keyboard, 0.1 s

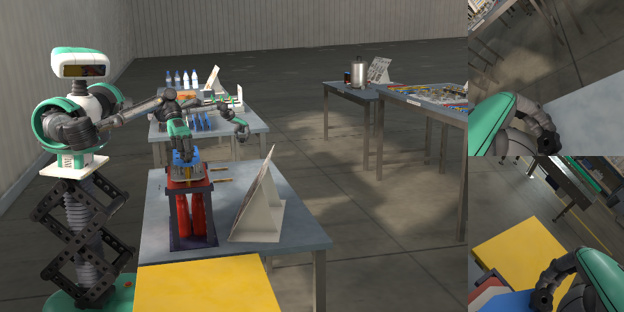R -192 458 1595, 1 100 0, 40 0 -92, 19, tips 4 28 122, 24 61 125, 8 62 124, -10 43 56, -22 42 51. L 11 643 2524, 0 100 1, -92 0 -39, 24, tips 15 -26 124, 24 -64 126, 6 -65 125, -10 -43 56, -22 -41 51. Base. Camera 799, -2 28 96, 100 5 0

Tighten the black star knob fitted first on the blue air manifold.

R> x16 L> x14
